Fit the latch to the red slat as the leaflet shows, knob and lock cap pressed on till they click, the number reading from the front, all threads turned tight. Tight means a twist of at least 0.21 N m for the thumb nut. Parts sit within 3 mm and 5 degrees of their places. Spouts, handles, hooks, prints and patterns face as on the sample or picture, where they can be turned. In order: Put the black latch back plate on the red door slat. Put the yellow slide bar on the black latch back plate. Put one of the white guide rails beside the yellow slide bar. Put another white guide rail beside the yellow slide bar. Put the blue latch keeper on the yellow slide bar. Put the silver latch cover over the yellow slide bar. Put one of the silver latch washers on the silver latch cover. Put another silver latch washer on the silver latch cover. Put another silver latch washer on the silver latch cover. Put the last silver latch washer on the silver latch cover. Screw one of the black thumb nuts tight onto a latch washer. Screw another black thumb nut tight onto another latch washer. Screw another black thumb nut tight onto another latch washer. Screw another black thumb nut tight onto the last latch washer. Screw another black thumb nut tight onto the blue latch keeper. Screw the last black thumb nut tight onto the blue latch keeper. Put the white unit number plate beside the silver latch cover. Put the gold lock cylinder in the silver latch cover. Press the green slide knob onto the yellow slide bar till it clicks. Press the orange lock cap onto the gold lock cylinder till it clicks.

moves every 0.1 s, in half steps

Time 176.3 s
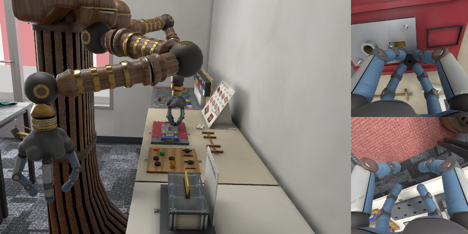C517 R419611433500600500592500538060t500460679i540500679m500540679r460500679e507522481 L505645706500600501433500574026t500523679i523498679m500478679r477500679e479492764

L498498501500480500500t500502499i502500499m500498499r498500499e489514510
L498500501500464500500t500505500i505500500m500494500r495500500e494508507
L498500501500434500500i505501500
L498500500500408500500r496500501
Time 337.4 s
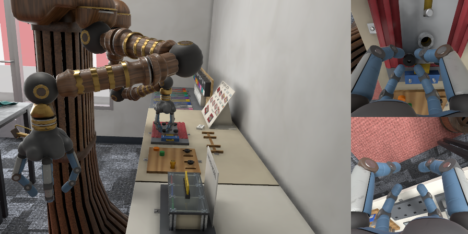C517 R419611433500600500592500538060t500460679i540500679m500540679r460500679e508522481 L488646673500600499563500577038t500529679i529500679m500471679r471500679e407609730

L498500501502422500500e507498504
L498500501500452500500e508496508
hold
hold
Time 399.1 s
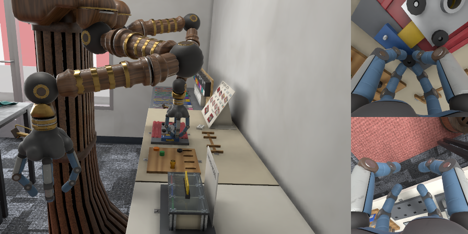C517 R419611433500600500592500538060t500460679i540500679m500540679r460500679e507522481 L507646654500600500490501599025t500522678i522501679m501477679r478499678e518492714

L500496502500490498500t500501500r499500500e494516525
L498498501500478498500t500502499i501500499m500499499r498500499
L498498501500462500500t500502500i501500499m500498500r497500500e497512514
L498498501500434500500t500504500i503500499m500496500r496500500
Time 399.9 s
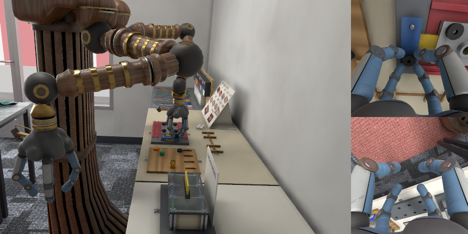C517 R419611433500600500592500538060t500460679i540500679m500540679r460500679e507522481 L507646654500600501420500560035t500527678i528501679m501472679r473499678e512506731

L498500500500396498500m499500500r499501501
L498500500499396498500
L498500501499394498500
L497500503500394500500
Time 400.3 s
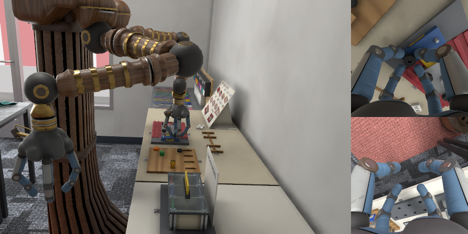C517 R419611433500600500592500538060t500460679i540500679m500540679r460500679e507522481 L507646654500600501403500474037t500529678i529500679m500471679r472500679e505520742

L497498503500396500500
L498498501500396498500e461570531
L498500500500396498500
L498500501500396500500
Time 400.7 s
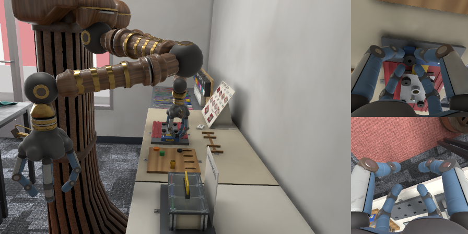C517 R419611433500600500592500538060t500460679i540500679m500540679r460500679e507522481 L507646654499600501452500413037t500529678i529500679m500472679r472500679e496535749

L498500501500396500500e454574519
L498500501500396498500
L498500501500396498500
L498500501500396498500e451576506
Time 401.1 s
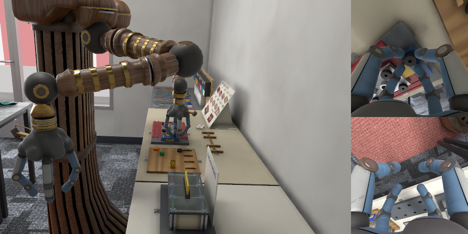C517 R419611433500600500592500538060t500460679i540500679m500540679r460500679e507522481 L507646654499600500529500404037t500529678i529500679m500472679r472500679e485551753

L498500501500396498500
L498500501500396500500
L498500501500396500500e445578488
L498500501502396500500
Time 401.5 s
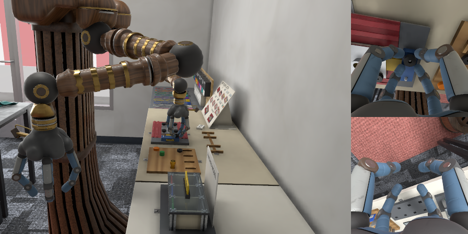C517 R419611433500600500592500538060t500460679i540500679m500540679r460500679e507522481 L507646654499600499589500455037t500529678i529500679m500472679r472500679e473568753

L496500501502396500500e444580475
L498500501502396499500
L498500500502396499500e441580462
L498500500500396498500
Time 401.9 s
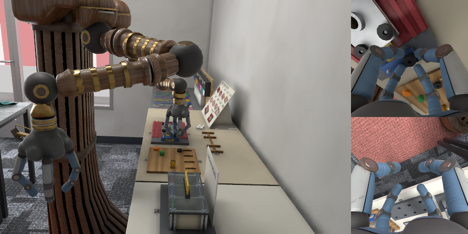C517 R419611433500600500592500538060t500460679i540500679m500540679r460500679e507522481 L507646654500600499594501533037t500529678i529500679m500472679r472500679e459586746

L498500501500396500500
L498500501502396500500e443574440
L500500502502402500500
L498500501502440499500
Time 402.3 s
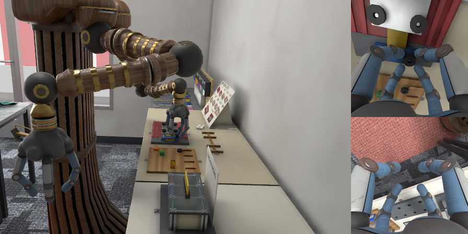C517 R419611433500600500592500538060t500460679i540500679m500540679r460500679e507522481 L507646654500600499544501590037t500529678i529500679m500472679r472500679e445602735

L498500501502480499500
hold
hold
L498502501500504500500t500498501i498500501m500504500r503500500
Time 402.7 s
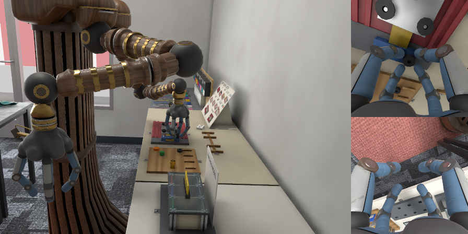C517 R419611433500600500592500538060t500460679i540500679m500540679r460500679e507522481 L507646654501600500535500594037t500529678i529500679m500472679r472500679e444603733

L498502501500506500500t500496501i496500501m500506500r505500500e515488514
L498502501500508500500t500496500i495500500r505500500e517484515
L498500501500510500500t500494500i493500500m500506500r506500500e512488511
L498500501498520500500t500494500i494500500m500506500r506500500e515484514
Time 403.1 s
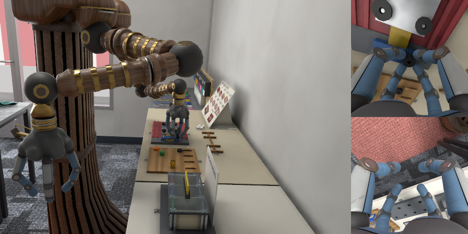C517 R419611433500600500592500538060t500460679i540500679m500540679r460500679e507522481 L507646654500600500541500591027t500524679i524500679m500477680r477500679e447600736

L498500501498538500500t500495500i494500500m500501500r506500500
L500500502500568500500t500497498i494500497m500507497r506499497e543454536
L499500504500594500500t500491494i485500491m501516491r514499491
L498500501500604500500t500485491i477501486m501524486r522499486e564424547
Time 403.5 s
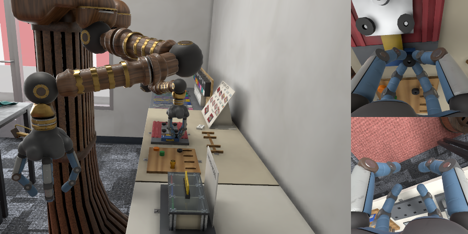C517 R419611433500600500592500538060t500460679i540500679m500540679r460500679e507522481 L507646654500600500579500562023t500521679i521500680m499478680r479501679e456590744

L498498501500606500500t500484491i476501485m501526484r524499485
L499498504498608501500m501525485e563420535
L499498504498608501500i477500486r523499486
L499496504498606500500m501524486
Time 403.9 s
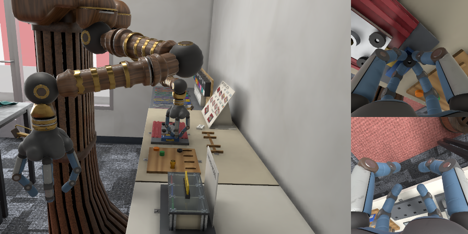C517 R419611433500600500592500538060t500460679i540500679m500540679r460500679e507522481 L507647654499600500599501485022t500521678i521500679m500479679r479501679e470573751

L499496504498606500500e557420512
L499496504500606500500
L499496504500606500500
L499496504498608500500e552420497
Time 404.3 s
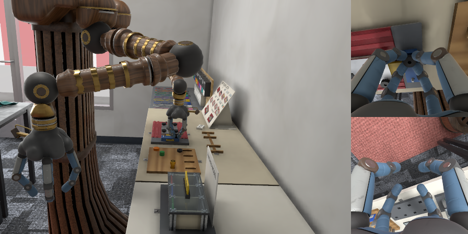C517 R419611433500600500592500538060t500460679i540500679m500540679r460500679e507522481 L507647654500600501557501418022t500521678i520499679m499479679r479501679e483555752

L497496503498608501500
L497496503500608502500e549426486
L497496503500608500500i478503487m504524486r524496486
L497496503500608500500
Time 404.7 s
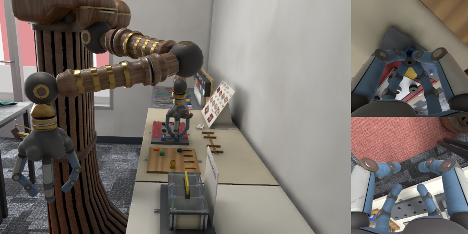C517 R419611433500600500592500538060t500460679i540500679m500540679r460500679e507522481 L507647654500600501479501402022t500521679i520498679m497479679r479503679e494539750

L497496503500608500500
L497496503500608502500i478504487m506524486r524494486e540432473
L497496505500608502500i479506487m509524486r524492486
L499496504498608500500i478511487m512524486r523488486
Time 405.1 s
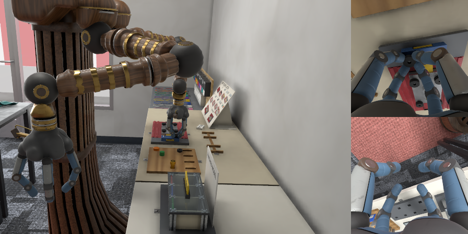C517 R419611433500600500592500538060t500460679i540500679m500540679r460500679e507522481 L507647654500600501415500448021t500521678i521492678m492480678r481509678e503524743

L500496502498610500500t499485491i477516486m515523486r521483487
L500496502500610500500i477520487m518522487r520480488
L500496502502602500500
L498496500500564500500t499484491i477520486m518521487r519483488
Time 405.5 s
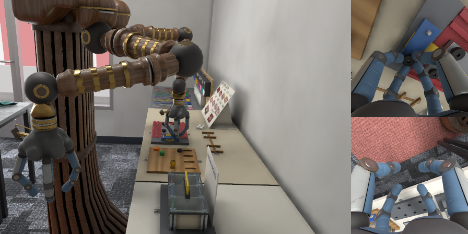C517 R419611433500600500592500538060t500460679i540500679m500540679r460500679e507522481 L507647655501600501403500524018t500521678i521490678m492483678r483507677e511509734

L497496497500524500500t499485491m519519488r517482489
hold
Lt499484491m520519488
Lt499488494i480514489m511516491r514490492
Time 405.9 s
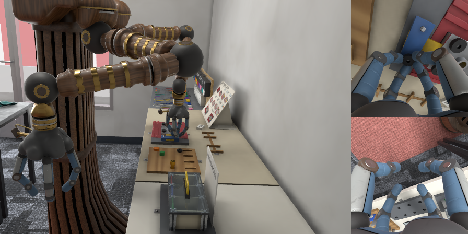C517 R419611433500600500592500538060t500460679i540500679m500540679r460500679e507522481 L507647655501600501406500533018t500521678i521489678m492483677r483507677e511508732

Lt500496498i493504497m504505498r504496498e499506504
Lt500501500i501500500m500499500r499500500e493514513
Lt500501500i502501500m501499500r499499500e492518515
Lt500501499i503501500m502498499r499499499e492520516
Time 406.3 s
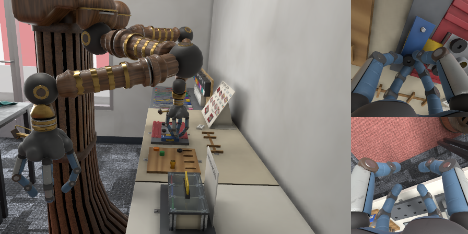C517 R419611433500600500592500538060t500460679i540500679m500540679r460500679e507522481 L507647654501600501406500534020t500522679i521488678m490482678r482509677e510510734

L498498500t500502499i503501500m502498499r498498499
Lt500506500i506502500m503493500r494497500
L498498500t500506500i505506500m505490501r491495501
Lt500504501i504508501m507491502r491493502
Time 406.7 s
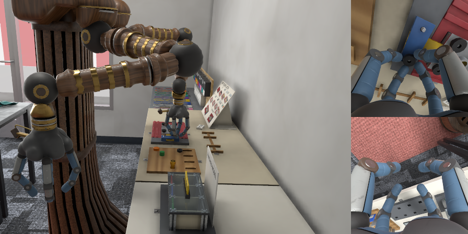C517 R419611433500600500592500538060t500460679i540500679m500540679r460500679e507521481 L507646654501600501406500534033t500528678i527491678m494475678r476506677e509512735

Li502507500m506496501r495495501
Li501505501r499497501
L497496503t500503500i503503500m502497500r497499500
L498486501
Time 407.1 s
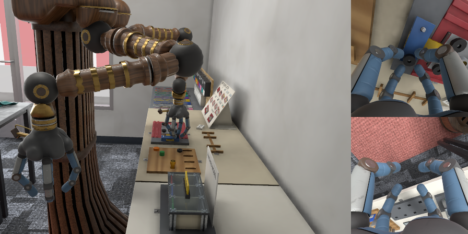C517 R419611433500600500592500538060t500460679i540500679m500540679r460500679e507521481 L507646654501600501406500534039t500530679i529499679m500471679r471501679e509512736

L498474500500498500500t500502500
L500468494500486500500
L500468484498470500500i501500500
L502476469498456500500
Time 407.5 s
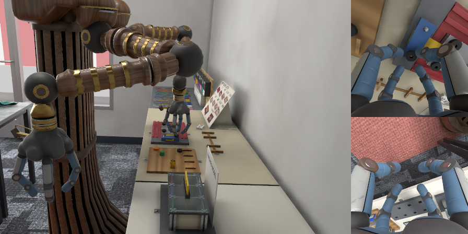C517 R419611433500600500592500538060t500460679i540500679m500540679r460500679e507521481 L507640652501600501403500523044t500532679i531500679m500468679r468500678e509509736

L504482460500444500500
L505488450500432500500
L506494444500424500500
L504498443500420500500
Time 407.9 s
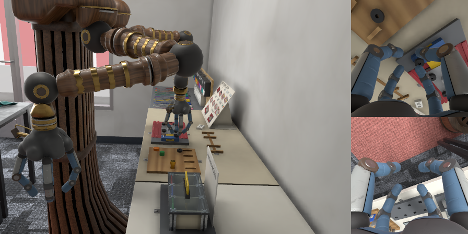C517 R419611433500600500592500538060t500460679i540500679m500540679r460500679e507521481 L509637641500600501404500473044t500532679i532500679m500468679r468500678e511518732

L505498448500418500500
L505498448499420498500
L505500448499420498500
L503502447500420500500e506566467
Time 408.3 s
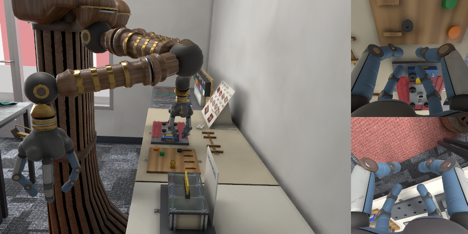C517 R419611433500600500592500538060t500460679i540500679m500540679r460500679e507521481 L510637630500600501431500427044t500532679i532500679m500468679r468500678e513530726

L506506446500420500500
L505510450499428498500
L503514455499438498500
L502520468500448498500
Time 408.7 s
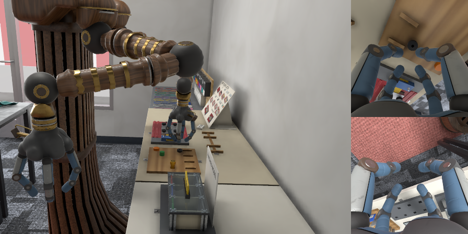C517 R419611433500600500592500538060t500460679i540500679m500540679r460500679e507522481 L512639618499600500482500402044t500532679i532500679m500468679r468500678e514543718

L501524480500458498500
L499524489499472498500
L497522497498482500500
L498514501
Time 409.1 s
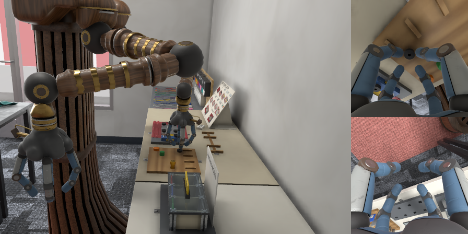C517 R419611433500600500592500538060t500460679i540500679m500540679r460500679e507522481 L512645614499600500512500401044t500532679i532500679m500468679r468500678e513550715

hold
hold
hold
L497504503500498498500
L497510503
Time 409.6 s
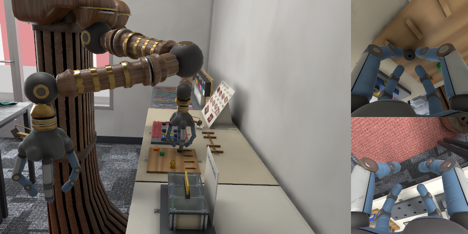C517 R419611433500600500592500538060t500460679i540500679m500540679r460500679e507522481 L512645614500600500513500401044t500532679i532500679m500468679r468500678e513551715

L496518501
L498522501
L498520501
L498514501
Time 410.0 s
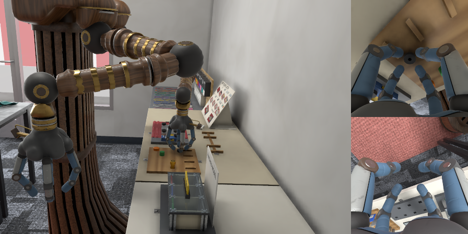C517 R419611433500600500592500538060t500460679i540500679m500540679r460500679e507522481 L512650614500600500514500401044t500532679i532500679m500468679r468500678e512553715

L498510501
L498508501
hold
hold
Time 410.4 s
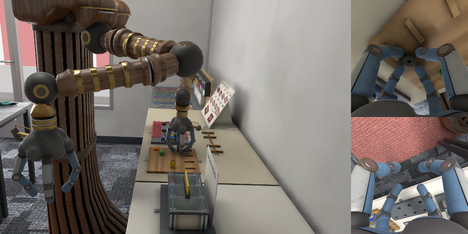C517 R419611433500600500592500538060t500460679i540500679m500540679r460500679e507522481 L512652614500600500513500401044t500532679i532500679m500468679r468500678e512554714

hold
Lt500495500i495500500m500505500r504500500
hold
Lt500495500i495500500r504500500
Lt500495500i495500500m500505500r504500500
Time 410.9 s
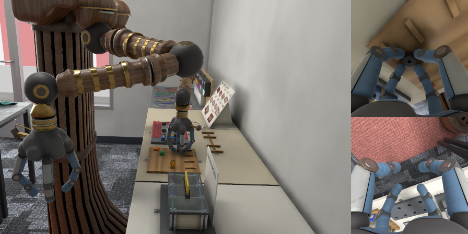C517 R419611433500600500592500538060t500460679i540500679m500540679r460500679e507522481 L512652614500600500513500401034t500526679i527500679m500473679r472500678e512554714

Lt500495500i495500500m500505500r504500500
Lt500495500i495500500m500505500r504500500
Lt500495500i495500500m500505500r504500500
Lt500499500i495500500m500501500r504500500
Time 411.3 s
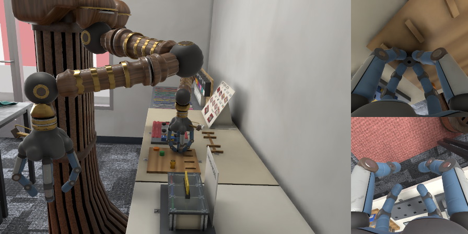C517 R419611433500600500592500538060t500460679i540500679m500540679r460500679e507522481 L512652614500600500513500401025t500521680i522500680m500477680r476500679e512554714

Li500500499r505500500
Lt500498499i498500499m500502499r500499500
Lt500492496i490500495m500510495r507500496
Lt500488495i483500492m500516492r513500493
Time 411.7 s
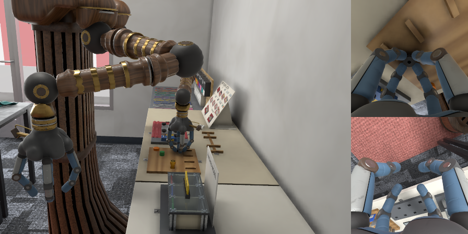C517 R419611433500600500592500538060t500460679i540500679m500540679r460500679e507522481 L512652614500600500513500401023t500520679i521500679m500477679r478500678e512554714

L500492502t500489495i483500492m500517492r514500493
L500478502e500498502
L497466505500490500500r513500493e498496510
L491462512500474500500
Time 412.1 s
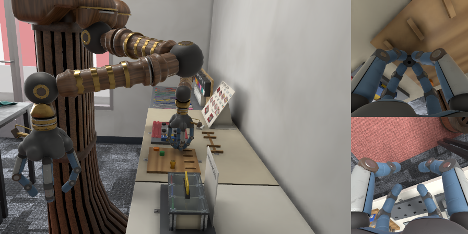C517 R419611433500600500592500538060t500460679i540500679m500540679r460500679e507522481 L512647615500600500519500402022t500520679i521500679m500478679r478500678e512553715

L483464525500456500500
L477468535500440500500t500488494i483500491m501518491r515500492
L475472543500428500500t500487493i481500489m501520489r517500491
L472478546500422500500t500486492i479500488m501522488r519500490e453540548
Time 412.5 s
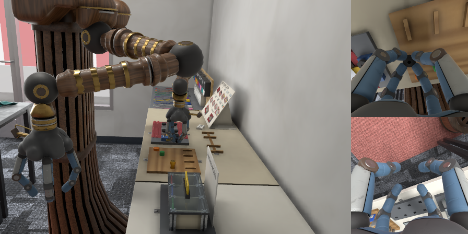C517 R419611433500600500592500538060t500460679i540500679m500540679r460500679e507522481 L507640622500600500563500422022t500520679i520500679m500478679r479500678e506556724

L472484546500418500500e445548546
L472488546502416500500m500522488e444548541
L472488544502418500500e443546537
L472488544502418500500e438548534
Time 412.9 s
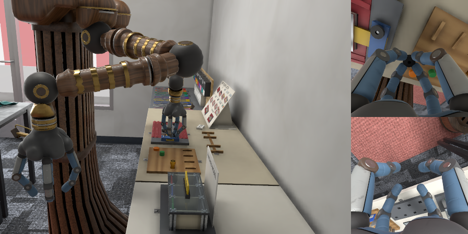C517 R419611433500600500592500538060t500460679i540500679m500540679r460500679e507522481 L501637632500600500597500474022t500519679i520500679m500478679r479500678e492567735

L472488544502416500500
L472490544500416500500
L472490546500418500500e446522534
L472490546502418500500e469488540
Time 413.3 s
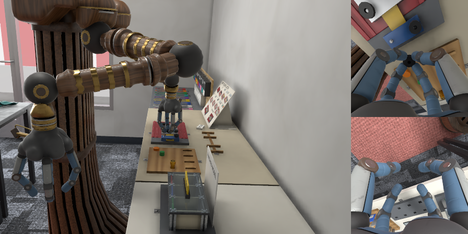C517 R419611433500600500592500538060t500460679i540500679m500540679r460500679e507522481 L496635641500600499595500530022t500519679i520500679m500478679r479500678e477575743

L472494546502422500500e471482540
L472500546502426500500e455498538
L473508541500436502500e461494533
L479514532500448502500e466496527
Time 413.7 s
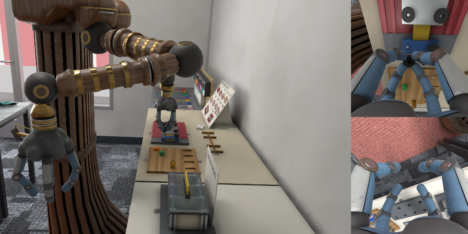C517 R419611433500600500592500538060t500460679i540500679m500540679r460500679e507522481 L490636651500600499561500579022t500519679i520500679m500478679r479500678e468573752

L488522522500460500500e468510512
L493526511502474500500e475520500
L497520503502486500500r519501489
L498508501500494500500t500488494i482499490m500519490r516501492
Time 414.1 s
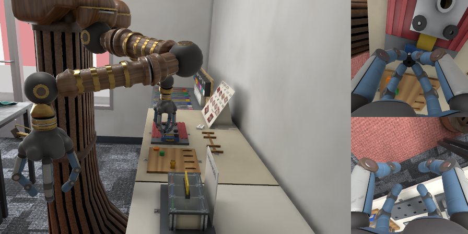C517 R419611433500600500592500538060t500460679i540500679m500540679r460500679e507522481 L489641653500600500546500589022t500520679i520500679m500478679r479500678e463576753

Lt500490495i485499492m500516492r513501493
hold
hold
L498504501500498500500
L499510504
